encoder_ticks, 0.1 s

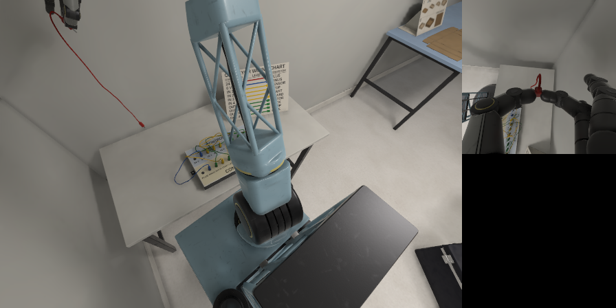R joints 11 27 20 67 22 82 8, 787 164 690, 3 52 -86, 100 -6 0, 7, tips 0 -17 158, 30 94 176, 0 12 160, -30 94 176. Torso joints 635. Base. Head -37 58. Camera -4 162 972, 42 -32 -85, -60 -80 0
2174,2353,2281,2809,2296,2985,2144,7,0,-17,158,30,94,176,0,12,160,-30,94,176,635,0,0,2048,1627,2706

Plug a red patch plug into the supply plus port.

2183,2367,2291,2835,2319,2955,2115,0,0,-10,154,30,93,178,0,1,154,-30,93,177,635,0,0,2048,1627,2706
